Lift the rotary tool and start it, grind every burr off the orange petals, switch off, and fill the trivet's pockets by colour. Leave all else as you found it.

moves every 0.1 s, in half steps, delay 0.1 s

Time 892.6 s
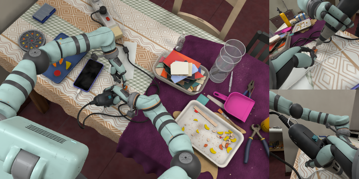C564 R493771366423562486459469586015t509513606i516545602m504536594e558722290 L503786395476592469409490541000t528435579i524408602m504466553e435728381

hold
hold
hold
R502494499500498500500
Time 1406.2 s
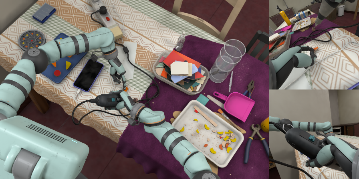C564 R495758360412547506493476597013t508515606i516545602m504534592e570721276 L502787395475592470409488540000t528434579i529403600m504466554e434728381

R482506516 Li491510504
R489504512 Li491511504
R492504509502502499500
R494504508 Li490512504
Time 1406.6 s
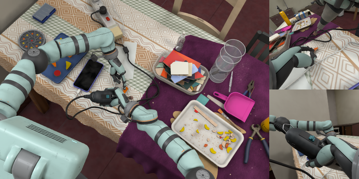C564 R492760363412546508496475597013t508515606i516545602m504534592e568724279 L502787395475592470409489540000t528434579i528404600m504466554e434728381

R492506506 Li490513504
R492506506 Li490513504
R494506508 Li489514504
R494504508
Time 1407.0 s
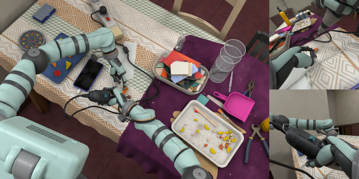C564 R490762365412546509496475597013t508515606i516545602m504534592e565727281 L503787395475592469409489540000t528434579i526405600m504466554e434728381

R494504508
R494506508 Li489514504
R494506508 Li489515505
R494504508
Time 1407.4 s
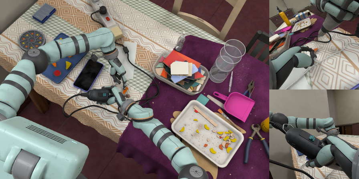C564 R488765367412546509496475597013t508515606i516545602m504534592e563728282 L503786395475592469409489540000t528434579i525405601m504466554e434728381

R495504507 Li489517505
R497502505 Li491516504
R497500503 Li492515504
hold
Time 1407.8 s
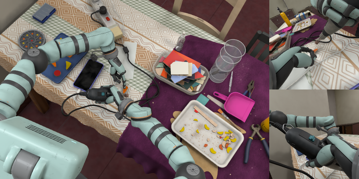C564 R487766368412546509496475597013t508515606i516545602m504534592e562729283 L503786395476592469409490540000t528434579i522407602m504466554e434728381

Li493515503
hold
Li494515503
hold
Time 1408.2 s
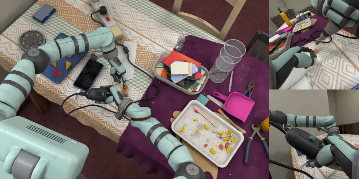C564 R487766368412546509496475597013t508515606i516545602m504534592e562730283 L503786395476592469409490540000t528434579i522407602m504466554e434728381

hold
R501496502 Li494515504
hold
Li495515504
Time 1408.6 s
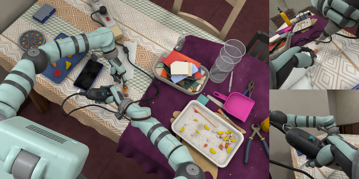C564 R487766368412546509496475597013t508515606i516545602m504534592e562730283 L503786395476592469409490540000t528434579i523407602m504466554e434728381

hold
hold
hold
Li495516504
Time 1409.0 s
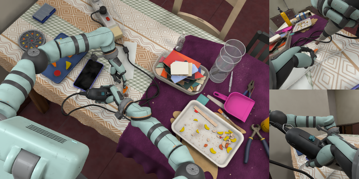C564 R487766369412546509496475597013t508515606i516545602m504534592e562729284 L503786395476592469409490539000t528434579i523407602m504466554e433728381

R501500502499496498500
R503508500497490500500
R503510500498488501500
R503508503500490500500
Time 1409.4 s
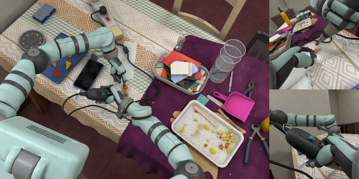C564 R488768369411546504492476597013t508515606i516545602m504534592e561729285 L503786395476592469409489539000t528434579i524407602m504466554e433728381

R500504503499494498500 Li495516504
R497502503
hold
R498498501
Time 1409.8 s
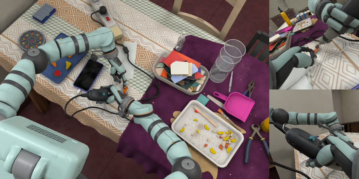C564 R487769369411546501488476596013t508515606i516545602m504534592e559728287 L503786395476592469409489539000t528434579i524407602m504466554e433728381

hold
hold
hold
R499496498502498499500
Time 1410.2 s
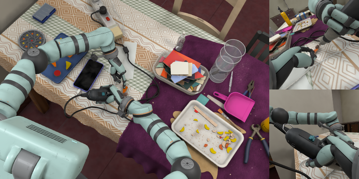C564 R487770369411546501488476596013t508515606i516545602m504534592e559729287 L503786395476592469409489539000t528434579i524408602m504466554e433728381

R500494497
R502494499500498500500
R502496499
R500496497499498498500 Li495513503
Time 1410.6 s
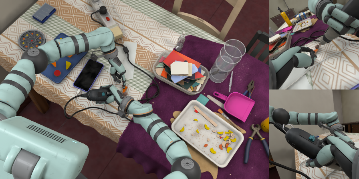C564 R487769369411546500487475596013t508515606i516545602m504534592e559728287 L503786395476592469409489539000t528434579i524409603m504466554e433728381

R500496497
R500496497
Li494512503
R499498498
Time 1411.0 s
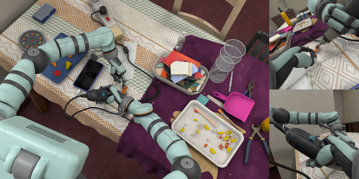C564 R487769369411546499486476596013t508515606i516545602m504534592e559728287 L503786395476592469409489539000t528434579i525409603m504466554e433728381

R499498498 Li494511502
R499496498
hold
R500496497
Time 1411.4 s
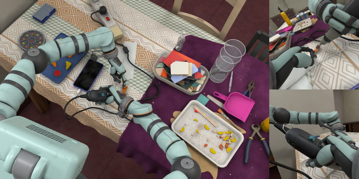C564 R487770368411546499486476596013t508515606i516545602m504534592e559728287 L503786395476592469409489539000t528434579i525409602m504466554e433728381

Li494511503
hold
R500496500 Li494510503
hold
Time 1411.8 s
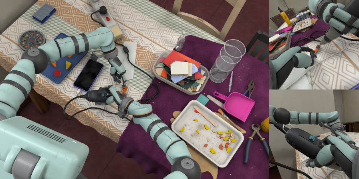C564 R487770368411546499486476596013t508515606i516545602m504534592e559728287 L503786395476592469409489539000t528434579i525409602m504466554e433728381

hold
Li493511503
hold
hold
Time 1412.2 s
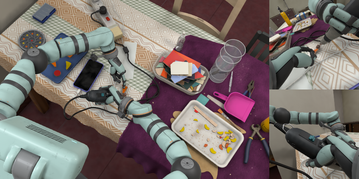C564 R486770368411546499486476596013t508515606i516545602m504534592e559728287 L502786395476592469409489539000t528434579i525409602m504466554e433728381

hold
hold
hold
hold
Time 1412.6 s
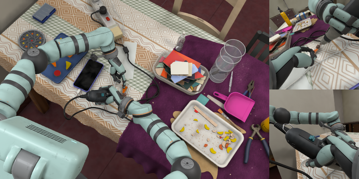C564 R486770368411546499486476596013t508515606i516545602m504534592e559728287 L502786395476592469409489539000t528434579i524409602m504466554e433728381

Li493510503
R503496500
hold
hold
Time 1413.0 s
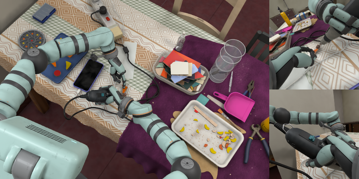C564 R487770368411546499486476596013t508515606i516545602m504534592e559728287 L502786395476592469409489540000t528434579i524409602m504466554e433728381

Li494509503
hold
hold
hold
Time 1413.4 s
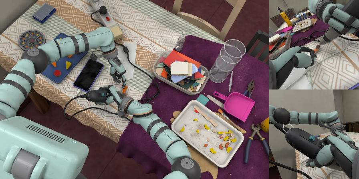C564 R487770368411546499486476596013t508515606i516545602m504534592e559728287 L502786395476592469409489540000t528434579i524408602m504466554e433728381

hold
hold
hold
Li493509503
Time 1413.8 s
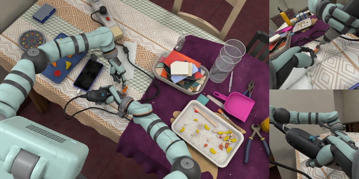C564 R487770368411546499486476596013t508515606i516545602m504534592e559728287 L502786395476592469409489540000t528434579i524408602m504466554e433728381

hold
R503496500 Li493508502
hold
hold
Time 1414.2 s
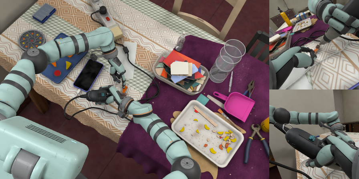C564 R487770368411546499486476596013t508515606i516545602m504534592e559728287 L502786395476592469409489540000t528434579i524408603m504466554e433728381

hold
hold
hold
hold
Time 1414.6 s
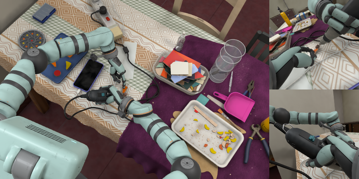C564 R487770368411546499486476596013t508515606i516545602m504534592e559728287 L502786395476592469409489540000t528434579i524408602m504466554e433728381

R502494499500498500500
hold
R502496499500498500500
Li494508502
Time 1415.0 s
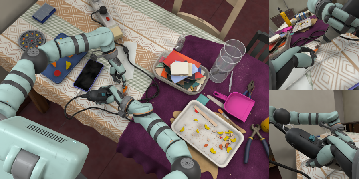C564 R487769368411546498485476596013t508515606i516545602m504534592e559728287 L502786395476592469409489540000t528434579i524408602m504466554e433728381

R502496499500498500500
hold
hold
hold
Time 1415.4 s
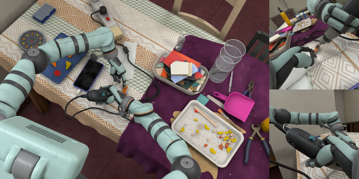C564 R487769368411546497485476596013t509515606i516545602m504534592e559728288 L502786395476592469409489540000t528434579i524407601m504466554e433728381

R502496499
Li494510503
hold
hold
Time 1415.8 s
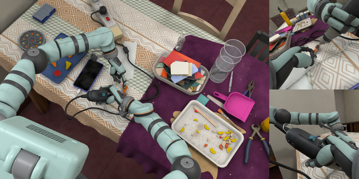C564 R487769368411546497485476596013t509515606i516545602m504534592e559728288 L502786395476592469409489539000t528434579i524407601m504466554e433728381

hold
hold
Li494511504
hold
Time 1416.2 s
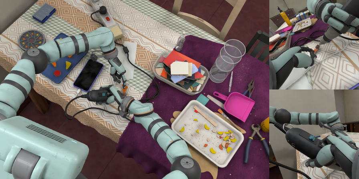C564 R487769368411546497484476596013t509515606i516545602m504534592e559728288 L502786395476592469409489539000t528434579i524407601m504466554e433728381

hold
R503496500
hold
hold
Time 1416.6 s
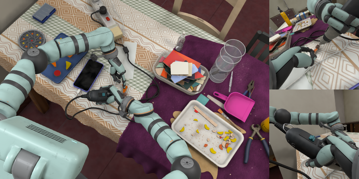C564 R487769368411546497485476596013t509515606i516545602m504534592e559728288 L502786395476592469409489539000t528434579i524407602m504466554e433728381

R500496500
hold
hold
Li494511503
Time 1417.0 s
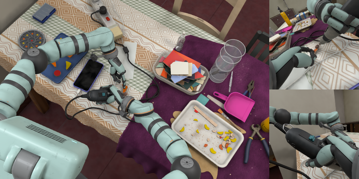C564 R487769368411546497485476596013t509515606i516545602m504534592e559728288 L502786395476592469409489539000t528434579i524407602m504466554e433728381

hold
hold
Li494511503
Li494512503
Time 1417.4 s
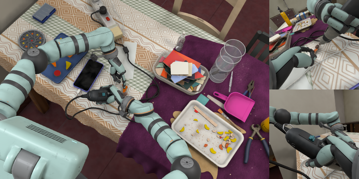C564 R487769368411546497485476596013t509515606i516545602m504534592e559728288 L502786395476592469409489539000t528434579i524407602m504466554e433728381

R501496502
hold
R502496499
R502496499
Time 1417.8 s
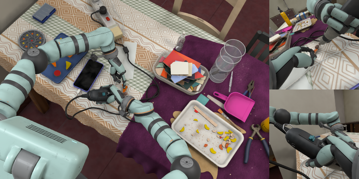C564 R487769369411546497484476596013t509515606i516545602m504534592e559727288 L503786395476592469409489539000t528434579i524408602m504466554e433728381

hold
hold
hold
hold
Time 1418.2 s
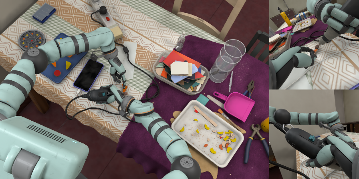C564 R487769369411546497484476596013t508515606i516545602m504534592e559728288 L503786395476592469409489539000t528434579i524408602m504466554e433728381

hold
R502496499500498497500
R503496497
R503496497500498500500 Li495511503
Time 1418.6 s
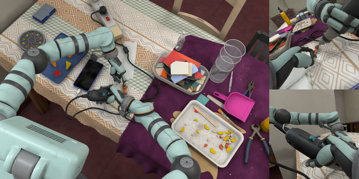C564 R488769369412546497483476596013t508515606i516545602m504534592e559727288 L503786395476592469409489539000t528434579i524408602m504466554e433728381

hold
R502496499500498500500
hold
R502496499499498498500
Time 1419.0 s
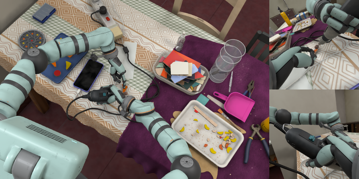C564 R488769368411546496482475595013t508515606i516545602m504534592e559727288 L503786395476592469409489539000t528434579i524408602m504466554e433728381

hold
hold
hold
hold
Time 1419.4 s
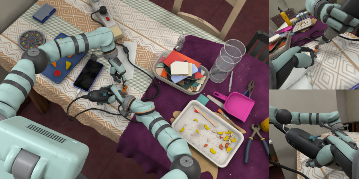C564 R488769368411546495482476595013t508515606i516545602m504534592e559726288 L503786395476592469409489539000t528434579i524408602m504466554e433728381

R502496499500498500500
R500496497500496500500
Li494511503
R503496497502498499500
